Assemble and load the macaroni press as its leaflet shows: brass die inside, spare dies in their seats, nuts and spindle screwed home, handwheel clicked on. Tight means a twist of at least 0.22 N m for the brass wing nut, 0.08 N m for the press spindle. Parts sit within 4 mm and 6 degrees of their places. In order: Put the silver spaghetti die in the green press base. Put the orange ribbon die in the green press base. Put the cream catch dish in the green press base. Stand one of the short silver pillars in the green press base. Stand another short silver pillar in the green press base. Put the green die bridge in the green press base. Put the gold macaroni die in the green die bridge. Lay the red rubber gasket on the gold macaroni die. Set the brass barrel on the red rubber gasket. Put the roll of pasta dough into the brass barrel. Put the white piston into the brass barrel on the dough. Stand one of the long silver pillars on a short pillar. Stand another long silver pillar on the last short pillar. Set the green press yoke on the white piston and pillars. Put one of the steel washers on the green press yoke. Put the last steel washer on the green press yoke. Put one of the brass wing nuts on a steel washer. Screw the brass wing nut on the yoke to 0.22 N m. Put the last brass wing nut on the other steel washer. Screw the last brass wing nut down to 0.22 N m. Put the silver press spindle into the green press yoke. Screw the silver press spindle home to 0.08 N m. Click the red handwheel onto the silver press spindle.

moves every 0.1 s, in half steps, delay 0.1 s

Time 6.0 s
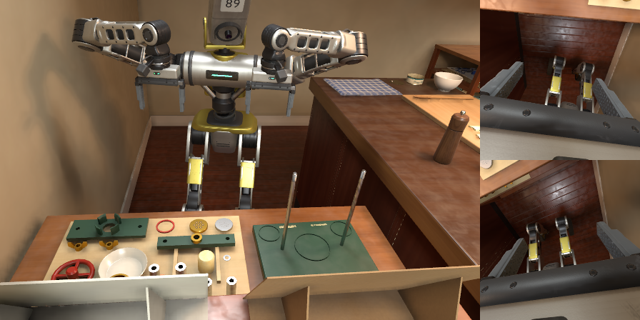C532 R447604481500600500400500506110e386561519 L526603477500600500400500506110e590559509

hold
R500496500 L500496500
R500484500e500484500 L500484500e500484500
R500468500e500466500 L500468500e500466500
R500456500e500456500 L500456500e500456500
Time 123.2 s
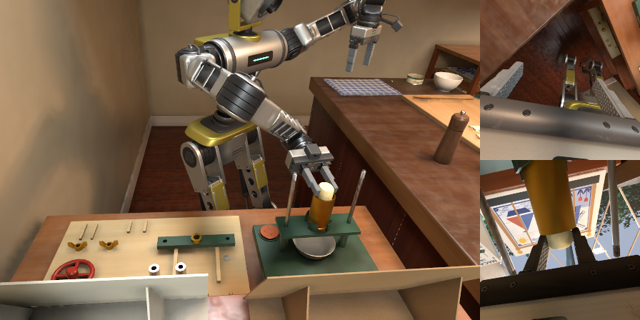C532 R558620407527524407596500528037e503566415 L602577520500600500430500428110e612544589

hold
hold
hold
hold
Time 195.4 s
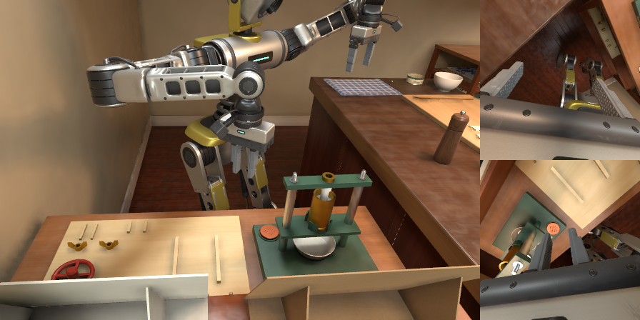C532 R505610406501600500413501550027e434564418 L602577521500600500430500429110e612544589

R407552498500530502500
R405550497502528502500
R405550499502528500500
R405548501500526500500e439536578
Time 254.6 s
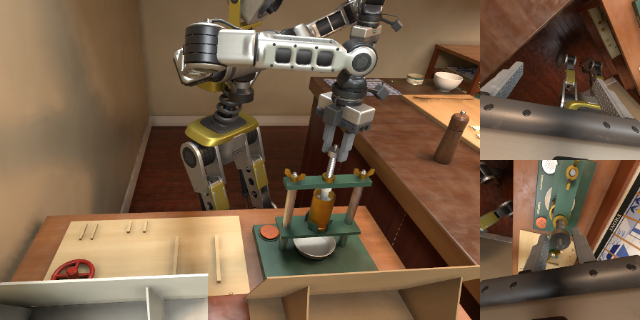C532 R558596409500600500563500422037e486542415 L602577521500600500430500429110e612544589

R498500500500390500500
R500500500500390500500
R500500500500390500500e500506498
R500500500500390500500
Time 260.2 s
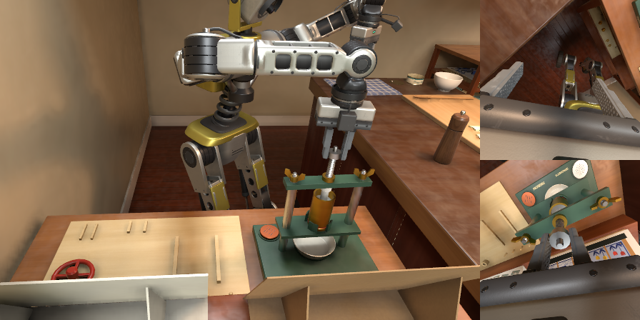C532 R558596409500600500598500479029e486545414 L602577520500600500430500428110e612544589

R500500502502610500500e501484506
R500500502500610500500
R500500502500610500500
R500500502500586500500
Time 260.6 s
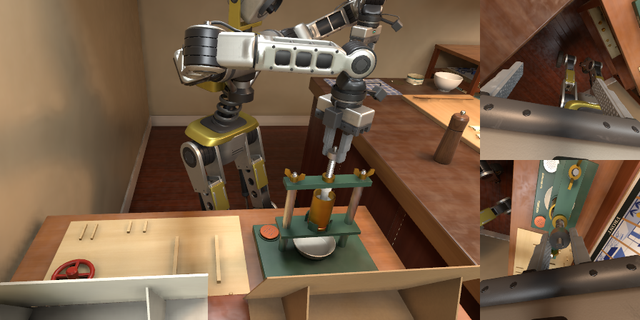C532 R557597409500600500550500413029e485542415 L602577520500600500430500429110e612544589

R500500500500542500500
hold
hold
R500500500500500500510
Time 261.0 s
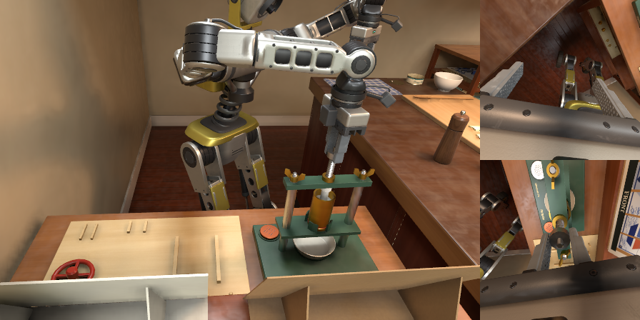C532 R557597409500600500523500403029e485541415 L602577521500600500430500428110e612544589

R500500500500500500508
hold
R500500500
R500500500500492500500
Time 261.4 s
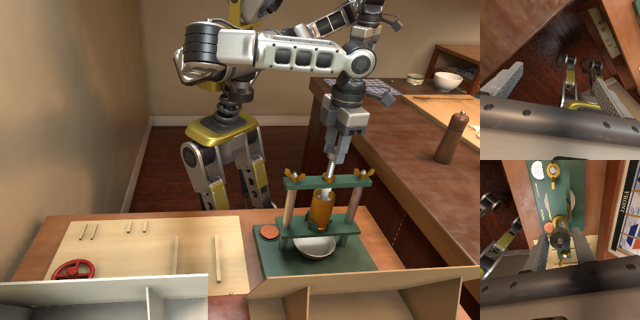C532 R557597409500600500523500403037e486541415 L602577521500600500430500428110e612544589

R500500500500452500500
R500500500500412500500
R500500500500394500500
R500500500500390500500e501510496
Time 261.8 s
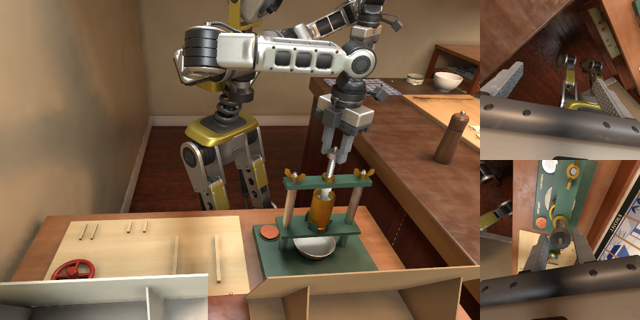C532 R557597409500600500563500422037e485542415 L602577521500600500430500428110e612544589

R500500500500390500500
R500500500500390500500
R500500500500390500500
R500500500500390500500
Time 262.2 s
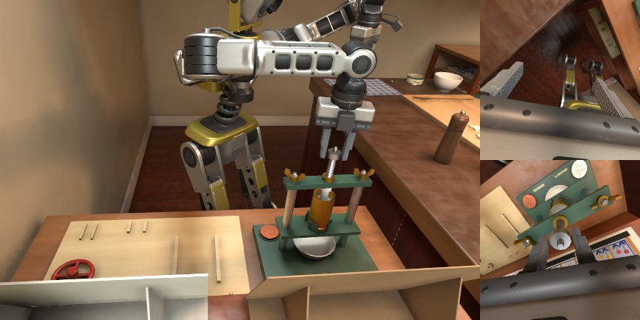C532 R557597409500600500600500495037e486545414 L602577521500600500430500428110e612544589

R500500500500390500500e500506498
R500502500500390500500
R500500500500388498500
R500500500500388498500
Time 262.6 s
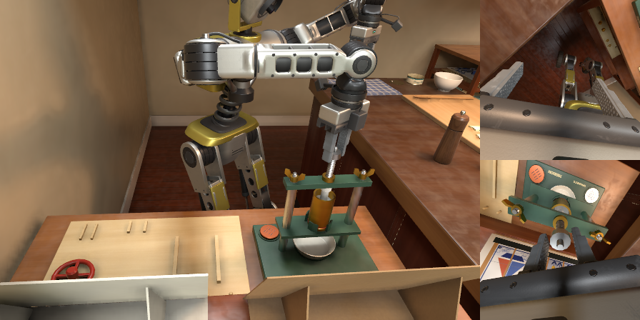C532 R557597409500600500571500571037e486547413 L602577521500600500430500428110e612544589

R500500500500390500500
R500500500500390500500
R500500500500390500500e502506498
R500500500500390500500
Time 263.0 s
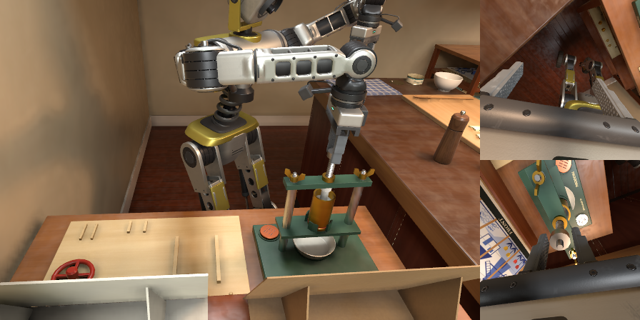C532 R557597409500600500495500600037e486550412 L602577521500600500430500428110e612544589

R500500500500390500500
R500500500500390500500
R500500500500390500500
R500500500500390498500e498500500
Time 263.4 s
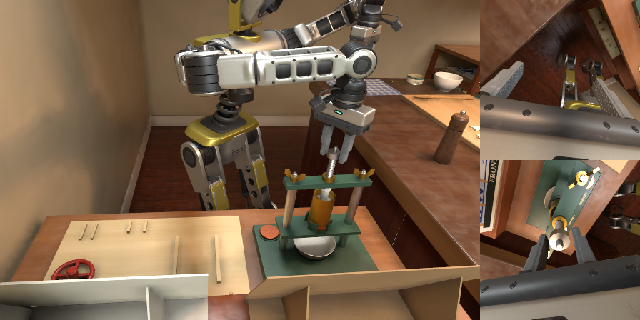C532 R557597409500600500422500563037e486552412 L602577521500600500430500429110e612544589

R500502500500390500500
R500500500500390500500
R502500500500388500500
R500500500500390500500
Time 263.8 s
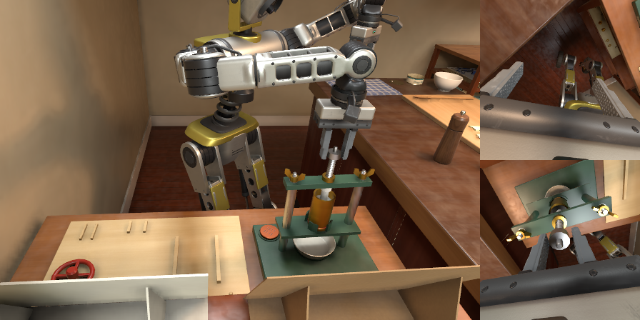C532 R557597409500600500401500485037e486553411 L602577521500600500430500428110e612544589

R500500500500390500500
R500500500500390500500
R500500500500390500500
R500500500500396500500e500500500
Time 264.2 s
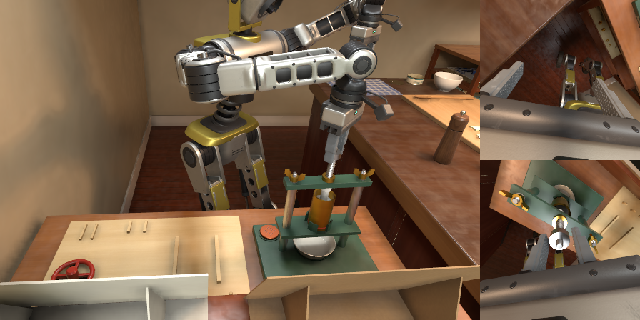C532 R557597409500600500445500416037e487555411 L602577521500600500430500428110e612544589

R500500500500436500500
R500500500500478500500
hold
R500500500500500500484
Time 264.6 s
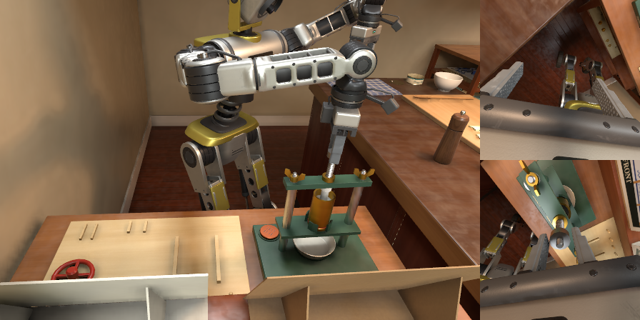C532 R557597409500600500482500402037e487556411 L602577521500600500430500429110e612544589

hold
hold
hold
R500500500500508500500
R500500500500546500490
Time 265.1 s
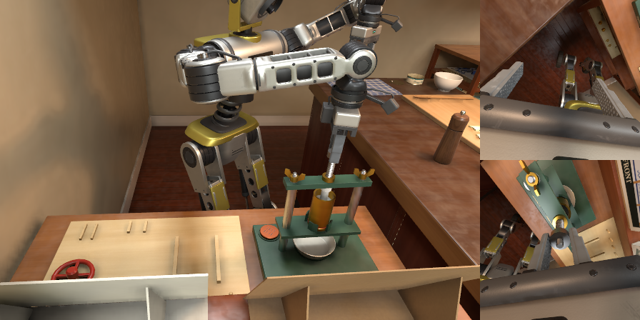C532 R557597409500600500481500402029e487556411 L602577521500600500430500428110e612544589

R500500500500588500500
R500500500500608500500
R500500500500610500500
R500500500500610500500
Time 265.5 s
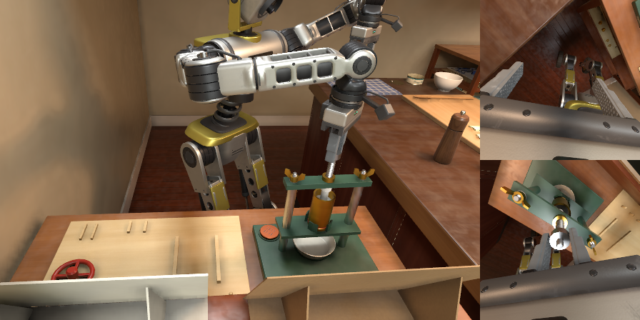C532 R558597409500600500433500426029e487555411 L602577521500600500430500428110e612544589

R500500500500610500500e498490502
R498500500500610500500
R498500500500610502500
R498500500500612502500
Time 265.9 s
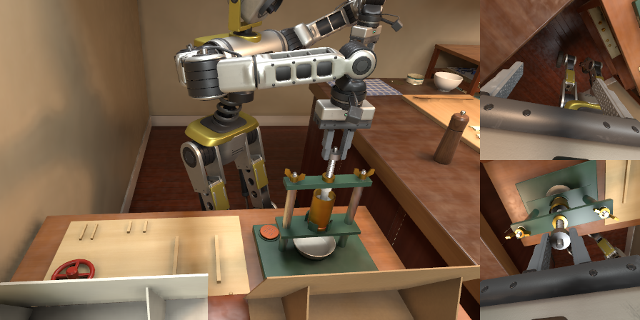C532 R558597409501600500400501500029e486554411 L602577521500600500430500428110e612544589

R498500500500612500500e500490502
R498500500500610500500
R498500500502610500500
R498500500502610500500e497486504
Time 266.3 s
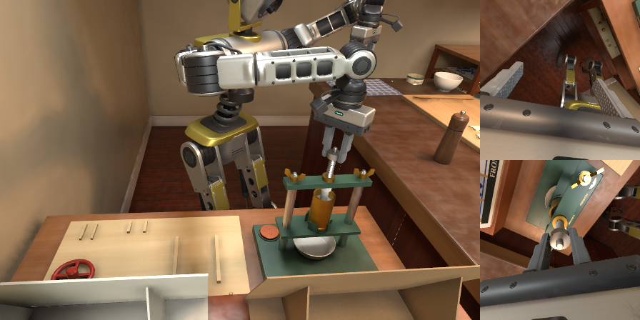C532 R558597409500600500433501574029e486552411 L602577521500600500430500428110e612544589

R498500500500610502500
R498500500500610502500
R498500500502612500500
R498500500502612500500
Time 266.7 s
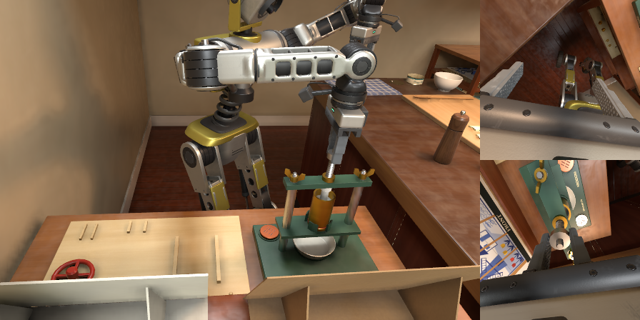C532 R558597409500600500510500599029e486550412 L602577521500600500430500428110e612544589

R498500500502610500500
R498500502502610500500
R498500502502610500500e499484504
R498500502502610500500
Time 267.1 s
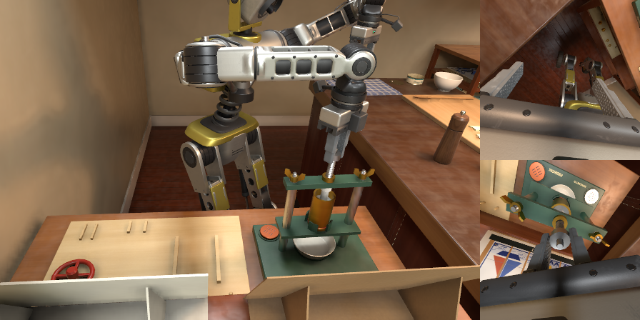C532 R558598409500600500581500559029e486548413 L602577520500600500430500428110e612544589

R498500502502610500500
R498500502502610500500
R498500502502610500500
R500500502502610500500
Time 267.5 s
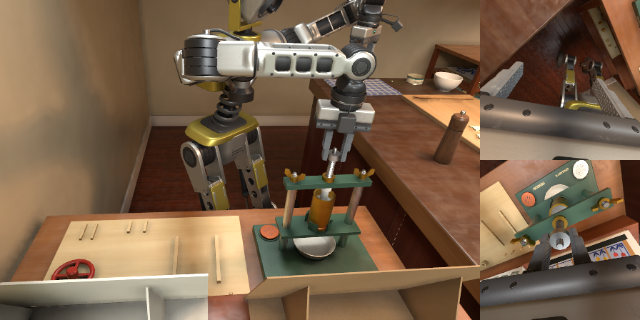C532 R558598409500600500598500479029e485545413 L602577520500600500430500428110e612544589

R500500502500612500500e501482508
R500500502500612500500
R500500500500602500500
R500500500500564500500
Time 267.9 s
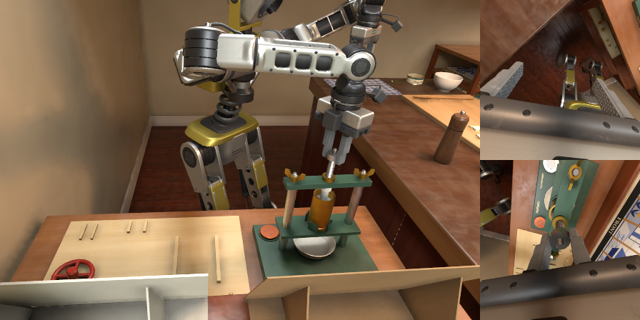C532 R557598409500600500549500413029e486542415 L602577521500600500430500428110e612544589

hold
hold
hold
R500500500500500500510
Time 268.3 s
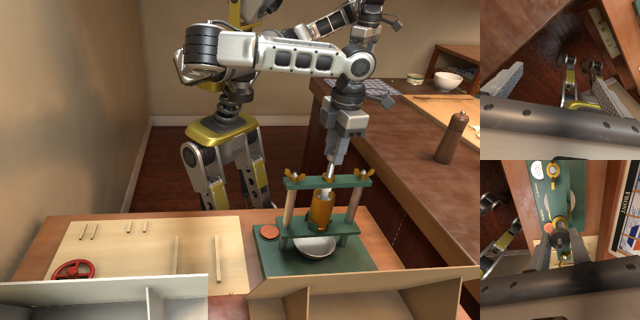C532 R557598409500600500523500403029e486542415 L602577521500600500430500428110e612544589

R500500500500500500508
hold
hold
R500500500500476500500
R500500500500430500500
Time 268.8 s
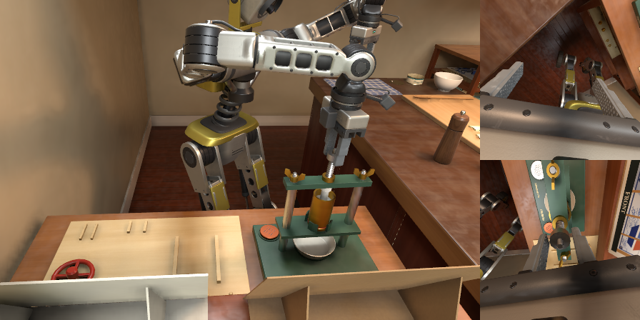C532 R558598409500600500523500403037e486542415 L602577521500600500430500428110e612544589

R500500500500400500500
R500500500500392500500
R500500500500390500500
R500500500500388500500e501510496
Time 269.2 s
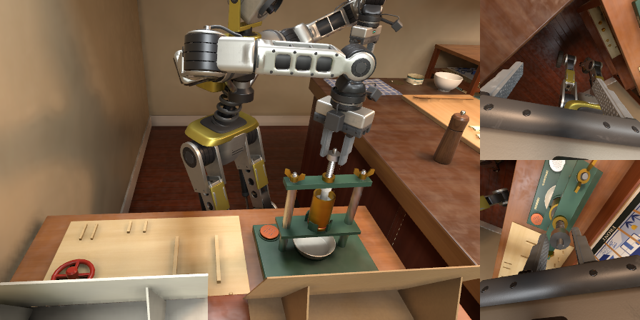C532 R558598409500600500578500437037e486544414 L602577521500600500430500429110e612544589

R500500500500390500500
R500500500500390500500
R500500500500390500500
R500500500500390500500
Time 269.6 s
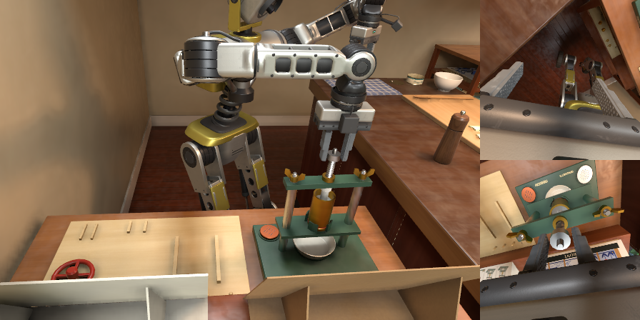C532 R558598409500600500599500516037e486547413 L602577521500600500430500428110e612544589

R500500500500390500500e498506498
R500502500500390500500
R500500500500390498500
R500500500500388498500
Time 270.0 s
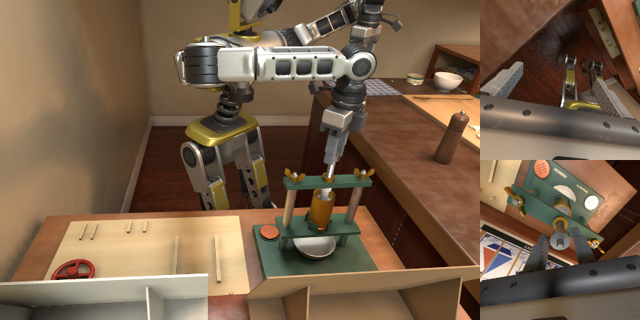C532 R558598409500600500555500584037e486549412 L602577521500600500430500428110e612544589

R500500500500388500500
R500500500500390500500
R500500500500390500500e500502500
R500500500500390500500
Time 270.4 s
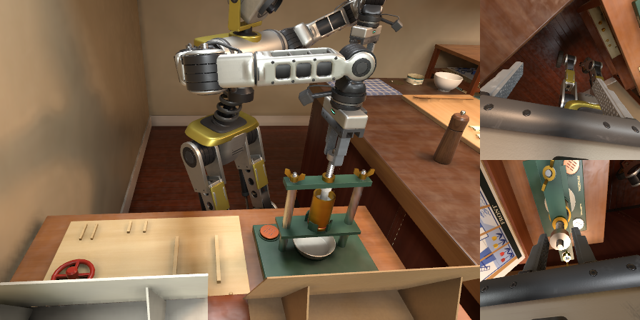C532 R558598409500600500474500597037e486552411 L602577521500600500430500428110e612544589

R500500500500390500500
R500500500500390500500
R500500500500390500500
R500500502500390500500
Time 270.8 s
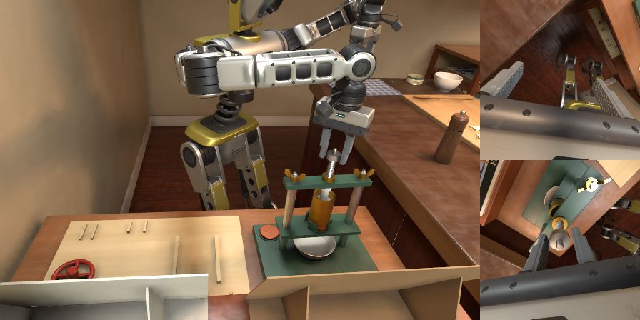C532 R557598409500600500411500545037e486553411 L602577521500600500430500428110e612544589

R500500500500390500500
R500500500500390500500e500502500
R500500500500390500500
R500500500500388500500
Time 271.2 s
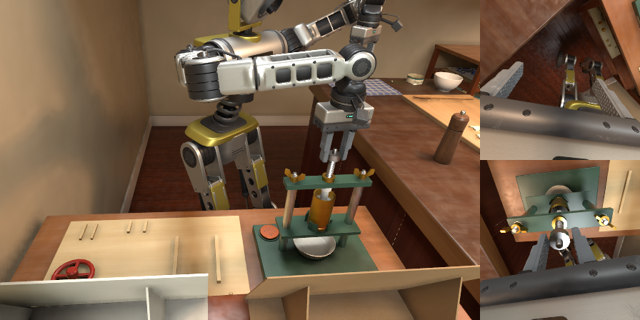C532 R557598409500600500411500455037e486555411 L602577521500600500430500428110e612544589

R500500500500388500500
R500500500500390500500
R500500500500416500500
R500502500500460500500
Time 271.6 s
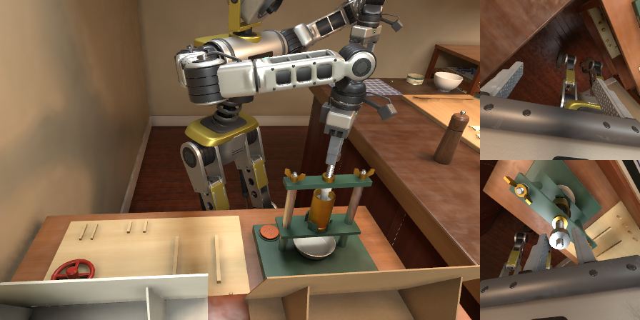C532 R557598409500600500472500404037e487557411 L602577521500600500430500428110e612544589

R500500500500490500500
hold
R500500500500500500484
hold
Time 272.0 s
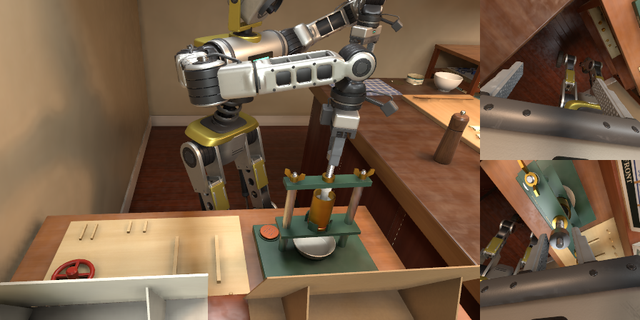C532 R557598409500600500482500402037e487557411 L602577521500600500430500428110e612544589

hold
hold
R500500500500526500500e496490501
R500500500500570500491
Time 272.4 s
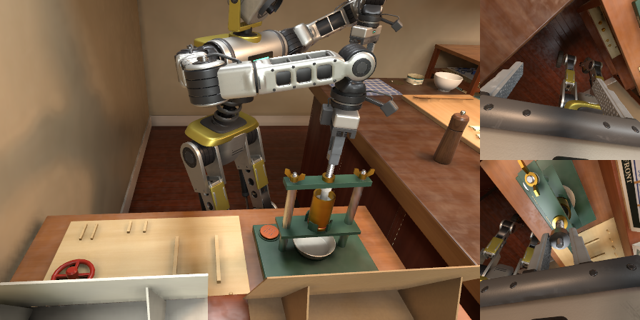C532 R557598409500600500482500402029e487557411 L602577521500600500430500428110e612544589

R500500500500600500500
R500500500500608500500
R500500500500610500500
R500500500500612500500
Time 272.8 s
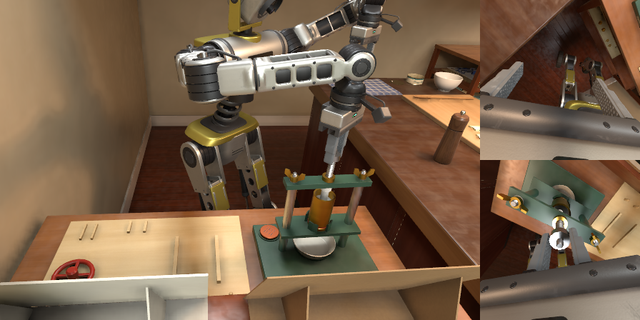C532 R558598409500600500426500433029e486555411 L602577521500600500430500428110e612544589

R500500498500610500500
R500500498500610500500e500490502
R498502498500610500500
R498502500500610500500
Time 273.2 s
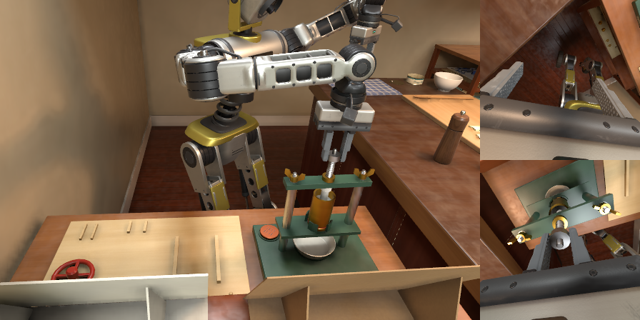C532 R558598409500600500401500511029e486554411 L602577521500600500430500428110e612544589

R498500500500612500500
R498500500502612500500e498490502
R498500500500610500500
R498500500500610500500
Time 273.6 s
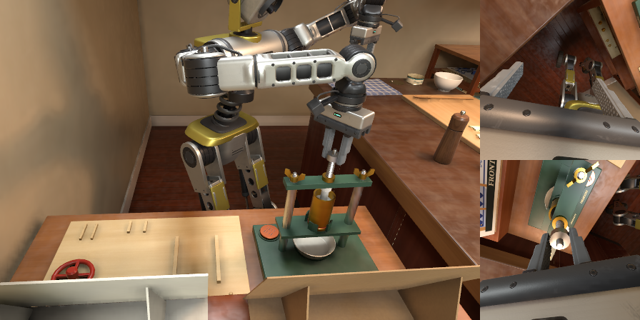C532 R558598409500600500442500581029e486552411 L602577521500600500430500428110e612544589

R498500500502610500500
R498500500500610502500e499488504
R498500500500610502500
R498500502502610500500
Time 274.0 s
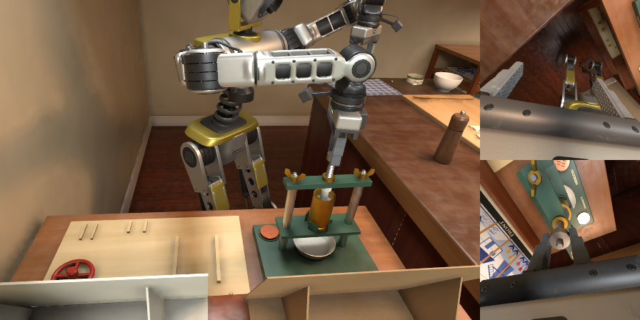C532 R558598409500600500521500598029e486551412 L602577521500600500430500428110e612544589

R498500502502612500500
R498500502502612500500e499486504
R498500502502610500500
R498500502502610500500
